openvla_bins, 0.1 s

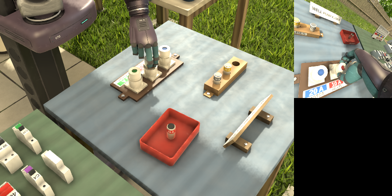R 10 -117 954, 5 70 71, 20 69 -69, 27, tips 14 25 124, 24 67 125, 6 67 125, -10 40 59, -21 40 53. Camera 659, -5 -71 -71

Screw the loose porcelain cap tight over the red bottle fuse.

129 128 128 129 156 155 32 128 128 128 128 128 128 128 128 128 128 128 128 128 128 128
